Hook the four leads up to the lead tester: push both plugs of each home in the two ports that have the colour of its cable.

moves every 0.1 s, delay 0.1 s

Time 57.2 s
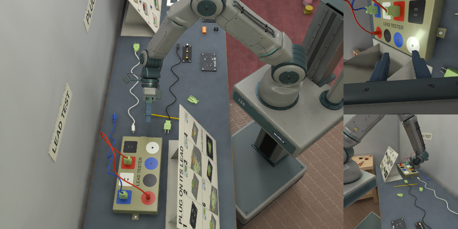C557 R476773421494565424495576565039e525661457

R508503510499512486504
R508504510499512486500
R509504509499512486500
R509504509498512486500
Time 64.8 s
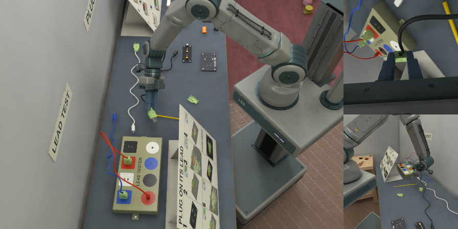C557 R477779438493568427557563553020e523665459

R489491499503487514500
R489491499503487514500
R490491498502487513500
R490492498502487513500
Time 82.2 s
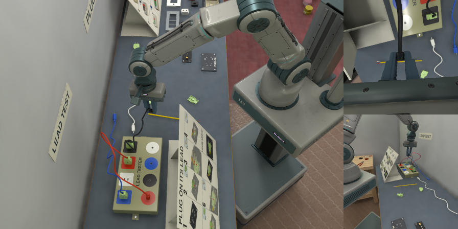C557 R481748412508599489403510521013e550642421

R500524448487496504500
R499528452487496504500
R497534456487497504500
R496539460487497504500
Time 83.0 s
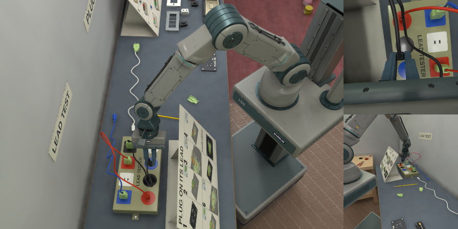C557 R479777376500590455400504507013e534655419

R497531489494498502500
R498524493495498502500
R499517497497499501500
R499510498498500500500
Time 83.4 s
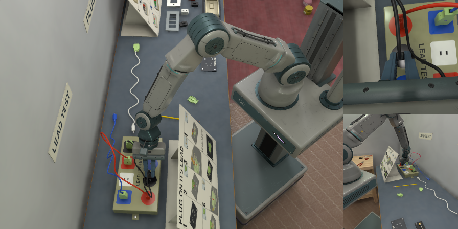C557 R478789372499586448400501504013e524666423

R499504499499500500500
R500501500
hold
hold
hold
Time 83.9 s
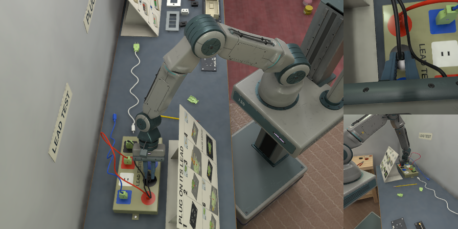C557 R478791371499585447400501504013e521668425

hold
hold
R500501500
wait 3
R499501500501500501500
R499503500
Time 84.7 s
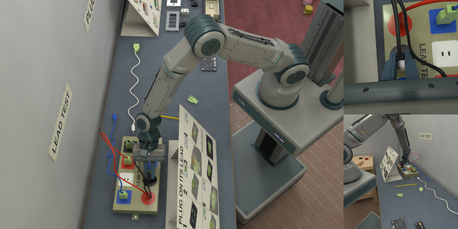C557 R478792371499585447400501504013e521668424

R499504499501500501500
R500505500
R500507500
R500509500
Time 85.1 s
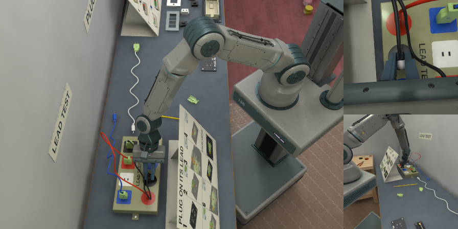C557 R477793371498586448400499504013e521669424

R500510500
R500512499501501500500
R500514499502501500500
R500514499
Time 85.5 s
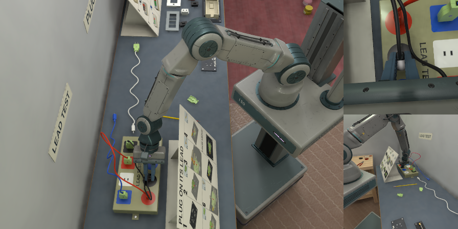C557 R477795371497585448400499504013e519671425

R500515499502500500500
R500517499
hold
R500516499
R500511499
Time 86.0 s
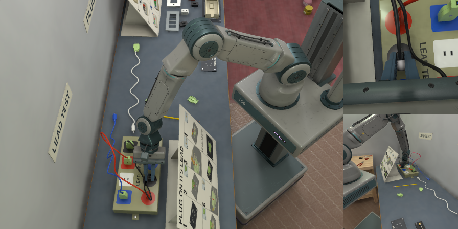C557 R477795371497586448400499504013e519671424

R500506500501500499500
R500502500500500500500
R500499500
R500499501
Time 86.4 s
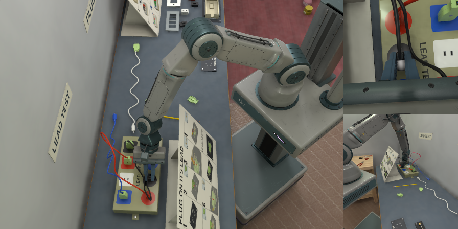C557 R477795371497586448400499504013e520671425

hold
hold
R500499501499500500518
hold
hold
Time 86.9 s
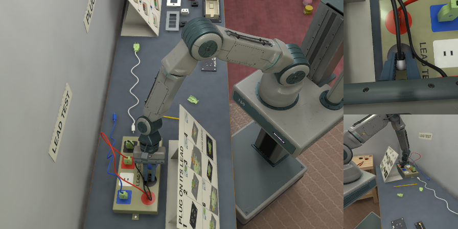C557 R477795371497585448400499504030e519671425

hold
R500500499
hold
hold
hold
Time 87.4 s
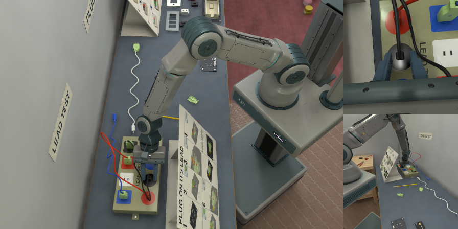C557 R477795371497585448400499504031e519671426

R500497502
R501492505e506492497
R501482510e511484499
R501473515501500500500e515478503
R501467523503500500500
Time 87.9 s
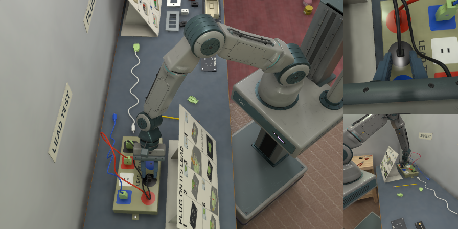C557 R478791373497585448400499504031e522667425

R501466529506499500500
R500468534510498501500
R499471540514498502500
R497474545517498502500
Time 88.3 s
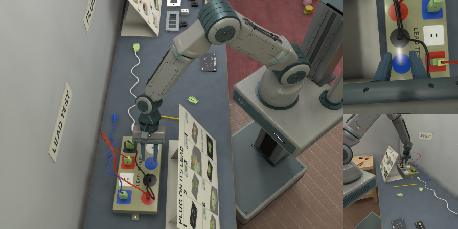C557 R478777385497589455400498503031e532655426

R494477548519498502500
R488482550520498503500
R483485550520498503500
R477490549520498502500
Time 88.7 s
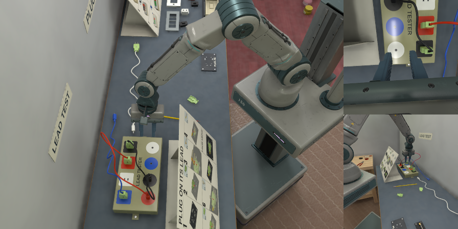C557 R475767406494598480400494499031e541648421

R472495548520498502500e493512481
R468502545520498503500e487520478
R466507541520498503500e482526478
R464515536520498503500e477535476
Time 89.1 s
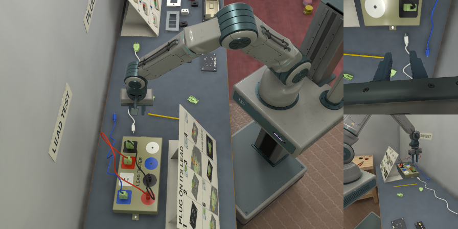C557 R464764426491599508401492494031e539652414

R463522531520498503500
R464530524520498503500
R467535517520497503500
R472540510519497503500
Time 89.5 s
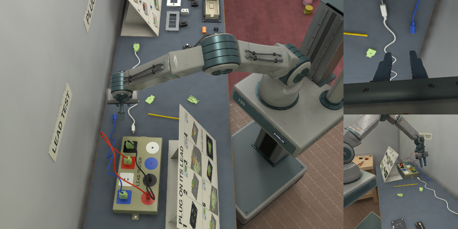C557 R449772440487592536401491489031e529669405

R478543506518498503500
R484540503515498503500
R488534502511498502500
R493524501506499502500
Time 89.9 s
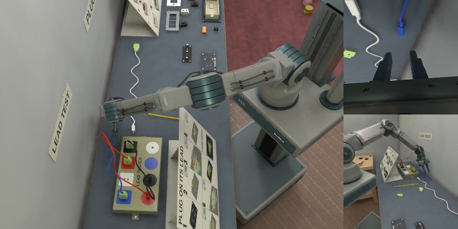C557 R439789444483580558402491484031e522694394

R497515500
R499506501501500500500
R500502501
hold
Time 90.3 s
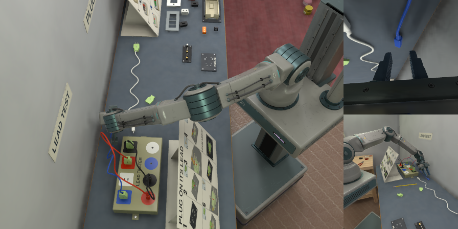C557 R437796444482576562402491483031e521703392

hold
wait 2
R499503501500499501500
R499507503500498502500e502505496
R499512505499497503500e501507496
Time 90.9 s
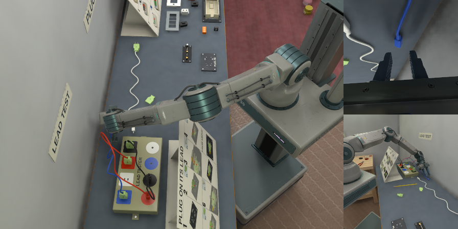C557 R437796444481576562402490482031e521704392

R498514506499497504500
R499514505500498503500
R499511502
R499508500500499500500
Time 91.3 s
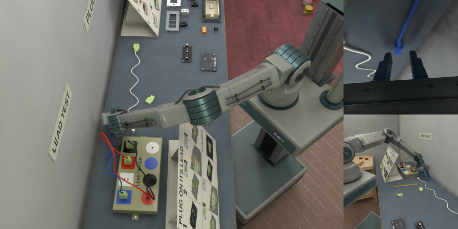C557 R437802447475575561403486479031e521707391

R500505500
hold
R500501500
R500500500500500500469
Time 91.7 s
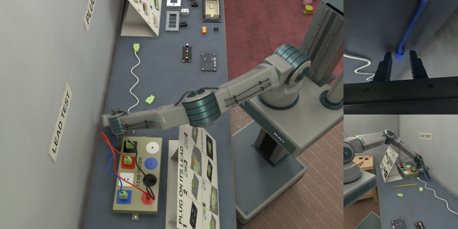C557 R436804447475575561404486478031e520709391

hold
R500500500
hold
hold
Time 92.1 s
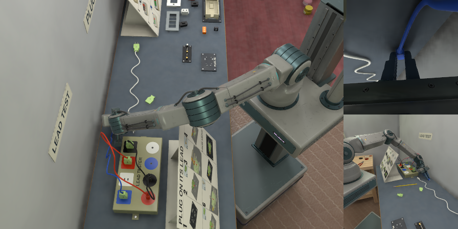C557 R436804447475575561404486478013e520709391

R500499500
R501497500499500500500
R501491498496500500500
R502486497493501500500
R502481496490501500500
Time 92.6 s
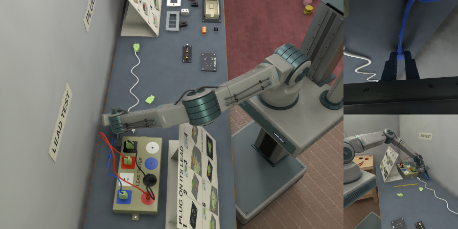C557 R437803446475577559404485478013e520706392

R503480495488501500500
R503483496490501499500
R502489498494500499500
R500495498497500500500
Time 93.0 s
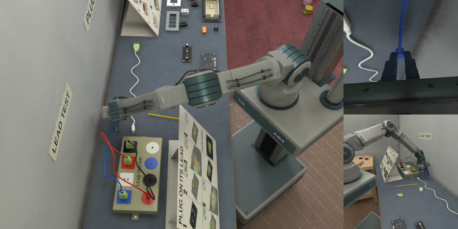C557 R438795444476585547403482482013e520692398

hold
hold
hold
hold
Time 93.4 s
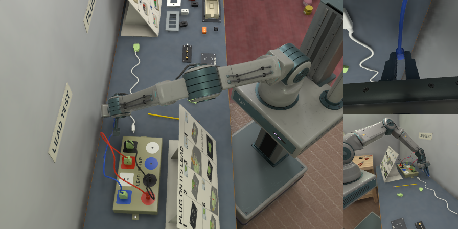C557 R438794444476586545403482483013e520690400

R500494499498500500500
R501487497496500499500
R501475495492500498500
R502465492488501498500
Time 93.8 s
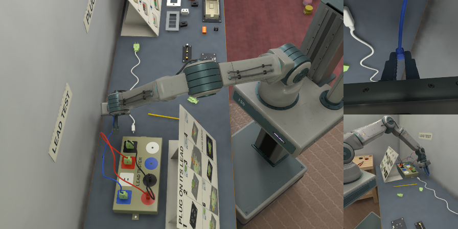C557 R438790443477588541403482483013e520687401

R502455490484501497500
R502450487483501497500e511459534
R502447484482501497500e513464531
R502447481482501496500
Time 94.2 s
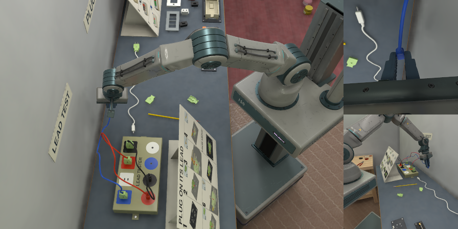C557 R439770438480596521402482489013e524670414

R502447479482501496500
R502448478482501497500
R503449475482501497500
R504450472482501497500
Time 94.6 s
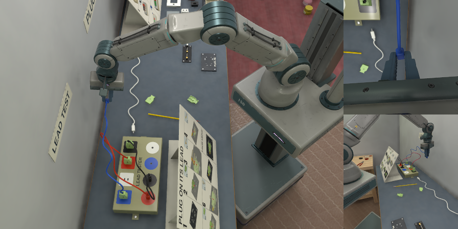C557 R440748429485599495401484495013e530658426

R506452470482501497500
R510454468482501496500
R516459465481500496500
R522466462481501497500e517484505
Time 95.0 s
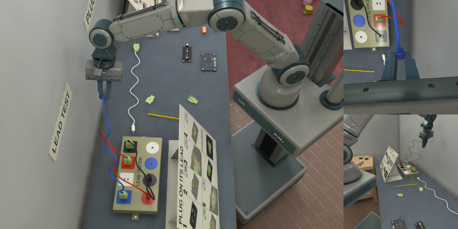C557 R443727415489595469401488500013e534651432

R529477461482501497500
R535487461483501497500
R539499464482501497500
R541509468482501497500
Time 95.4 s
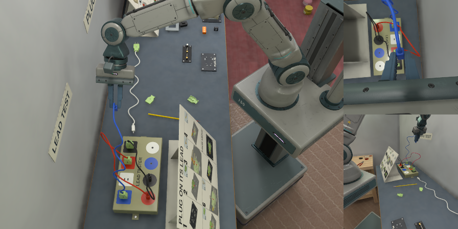C557 R456719398492583446400493504013e543644435

R540519472483501497500
R537528476484500497500
R531536483486500497500
R524543489489501497500
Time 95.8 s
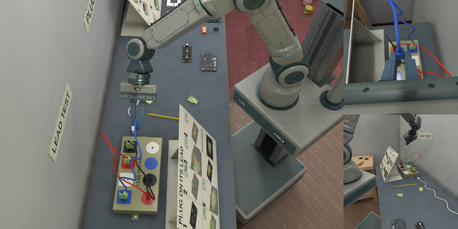C557 R473728387494568427400498506013e549639438

R517548495493501498500
R511551499496500500500
R505554503e469524501
R501555506e467528500
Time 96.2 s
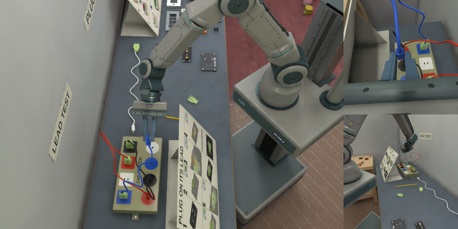C557 R480749385495560420400500507013e540645441

R499554507
R498553507
R497551507
R498547506
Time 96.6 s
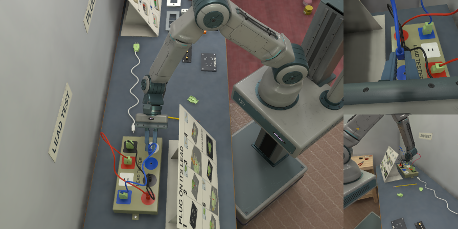C557 R479773387495560420400500507013e526659442

R498539504
R499531503
R499520502
R500512501
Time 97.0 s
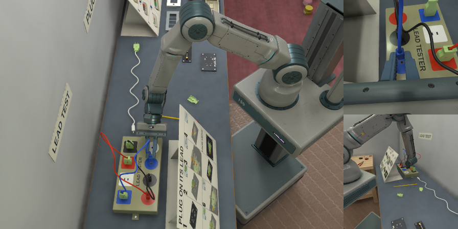C557 R478788389495560420400500507013e517672444

R501505501
hold
R500499500
hold
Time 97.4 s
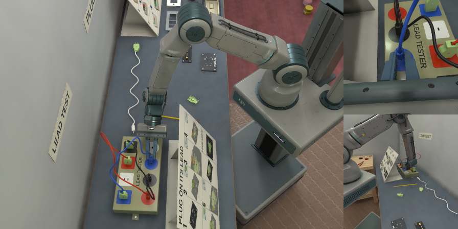C557 R478790389495560420400500507013e515674444

hold
hold
hold
hold
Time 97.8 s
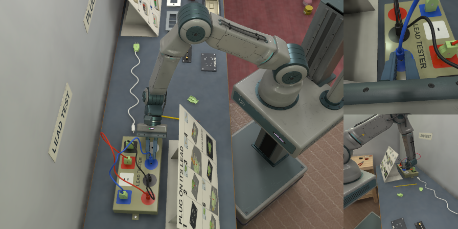C557 R478790389495560420400500507013e515674444

R500500500
hold
hold
hold
R500501500503500499500
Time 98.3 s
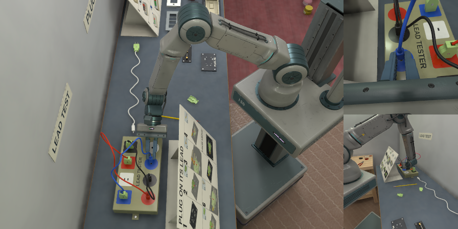C557 R478790389495560420400500507013e515674444

R500501499505500499500
R500501498506500500500
R500502499506500500500
R500503500
